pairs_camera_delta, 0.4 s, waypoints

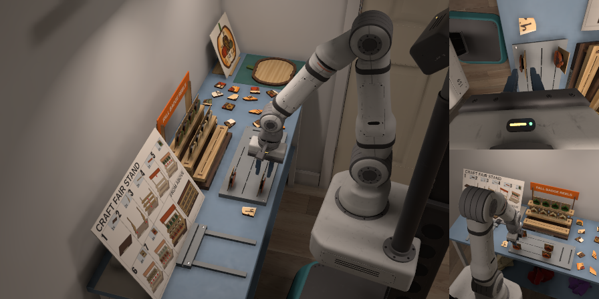R 124 71 1640, -7 73 68, -96 -24 16, 26. Camera 2010, -1 -76 -65

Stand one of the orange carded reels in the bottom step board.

position x=-2 y=+22 z=+19 rotation rx=-0.2 ry=+0.1 rz=-0.1
